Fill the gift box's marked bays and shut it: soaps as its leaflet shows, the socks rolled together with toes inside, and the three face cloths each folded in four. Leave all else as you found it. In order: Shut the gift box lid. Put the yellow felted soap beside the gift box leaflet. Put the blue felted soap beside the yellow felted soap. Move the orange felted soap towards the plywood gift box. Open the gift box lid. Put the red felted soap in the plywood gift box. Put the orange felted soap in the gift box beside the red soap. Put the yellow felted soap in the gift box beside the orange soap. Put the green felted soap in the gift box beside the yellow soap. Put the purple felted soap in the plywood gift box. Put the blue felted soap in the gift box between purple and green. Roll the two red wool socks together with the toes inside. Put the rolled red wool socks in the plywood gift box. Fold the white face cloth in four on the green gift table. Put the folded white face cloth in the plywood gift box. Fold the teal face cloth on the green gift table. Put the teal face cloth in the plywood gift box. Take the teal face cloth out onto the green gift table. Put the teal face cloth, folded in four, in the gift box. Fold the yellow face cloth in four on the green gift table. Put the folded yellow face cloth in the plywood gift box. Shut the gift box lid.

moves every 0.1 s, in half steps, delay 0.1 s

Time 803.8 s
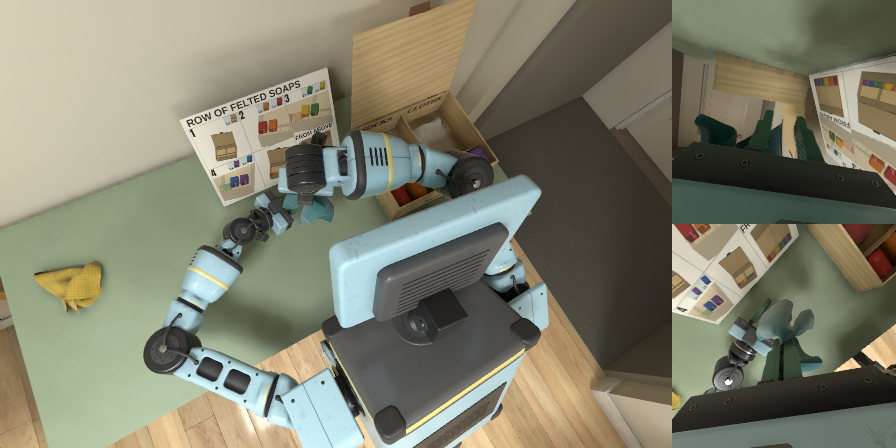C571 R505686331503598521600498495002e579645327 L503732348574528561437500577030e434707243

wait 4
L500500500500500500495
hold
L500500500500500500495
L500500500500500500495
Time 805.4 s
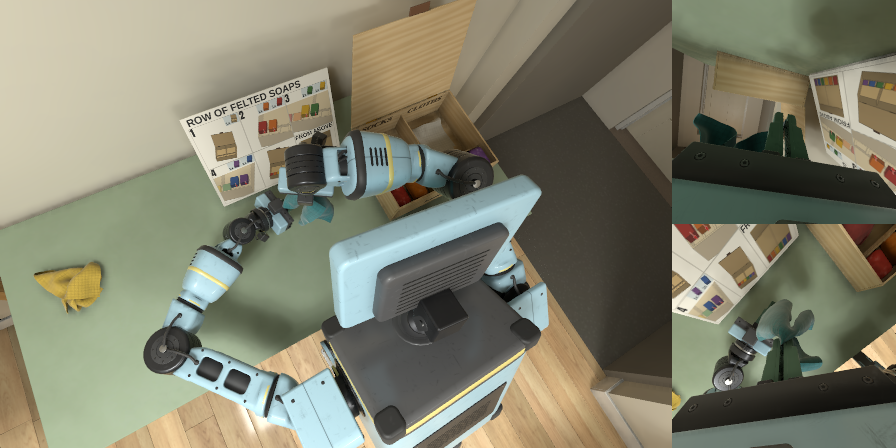C571 R505686331503598521600498495002e579645327 L503732348574528561437500577005e434707243

hold
hold
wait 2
R509502505498500501500 L488496492497500503505
R517502510498496501500 L473490483496500506500
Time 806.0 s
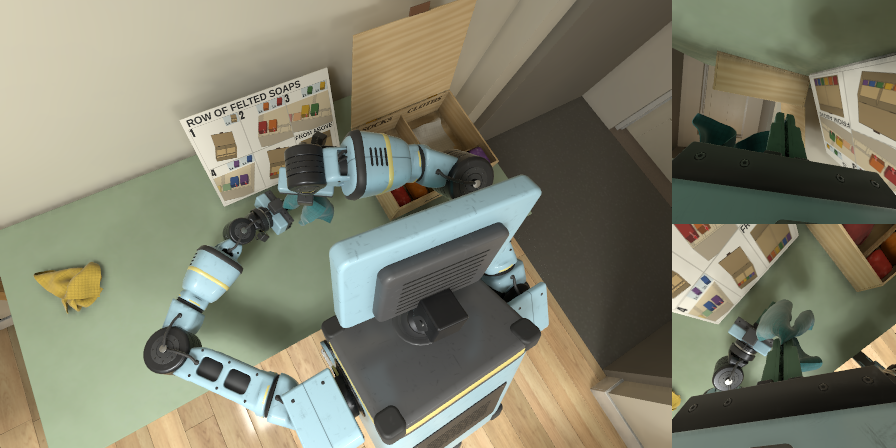C571 R505686331503598521600498495002e579645327 L503732347574528561437500577002e434707243

R525504513497492503500 L463482474493500509500
R530506515495492504500 L456480468491500510500
R533508517495492504500 L456474467489500511500
R530510515495490504500 L459468470489500511500
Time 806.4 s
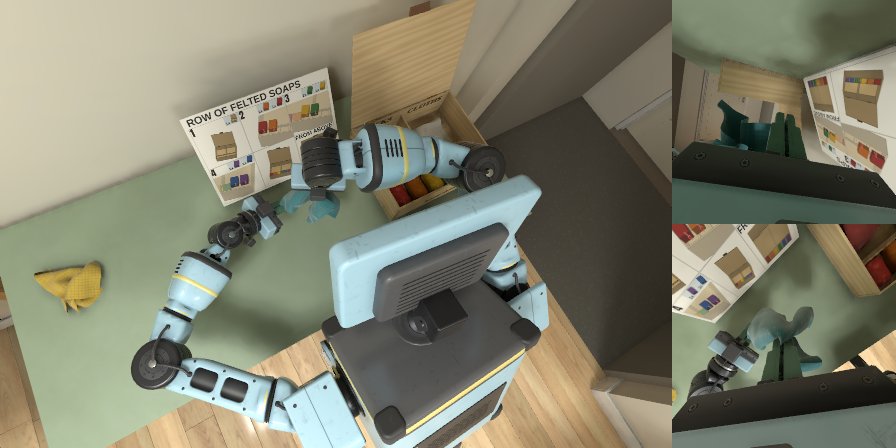C571 R511687335499598518600501501002e586645332 L494728342572536559436500577002e432701237

R530512515494490502500 L464462472488502514500
R530516515494490502500 L469458474487502514500
R529518516497490503500 L475454478485500517500
R528518514499488503500 L483448479486500519500e505440491
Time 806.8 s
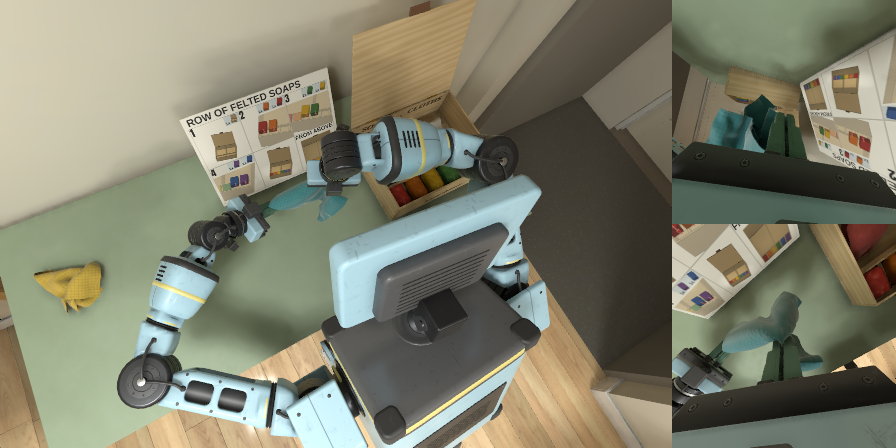C571 R518690338495599515600504509002e595647339 L486719336568549555437500578002e431692231

R527522513501488502500 L488446481485500517500
R526526511501490502500e530526531 L491444484485500517500
R524526511499490503500 L492444486485500517500
R522528510499488503500 L495444489487498516500
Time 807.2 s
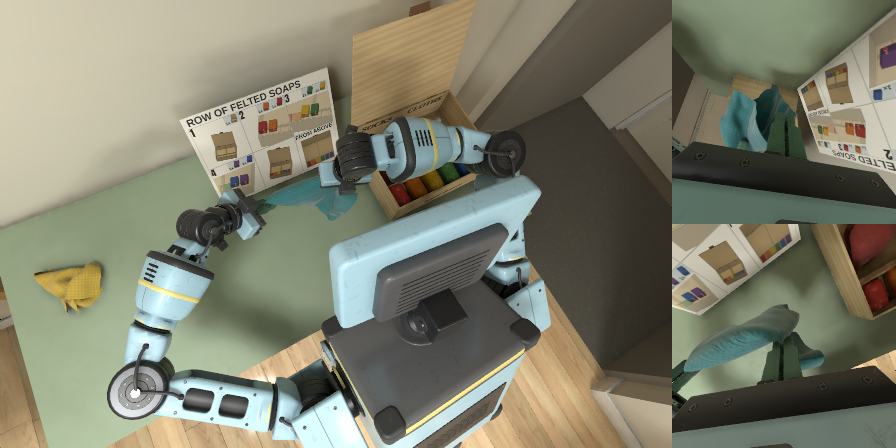C571 R523694340492599515599505516002e602652345 L484708332561561550437500578002e432679230

R520532507501486502500 L499444492487498514500
R518528506501486502500 L501442493488498514500
R513526505502486504500 L507442497490498513500
R510522502504484505500 L512442503489498511500
